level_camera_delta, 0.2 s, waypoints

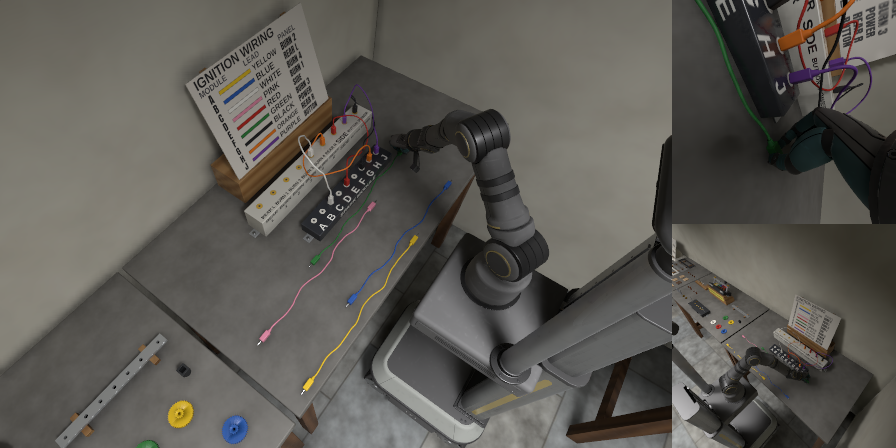R 220 999 899, 25 90 36, -82 0 57, 3, tips 13 28 104, 13 50 105, 6 37 62. Base. Camera 1873, 1 85 52, 100 -1 0

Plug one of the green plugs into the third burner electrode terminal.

R499476496500500500497t503523490i504478490m500500493 B500500500
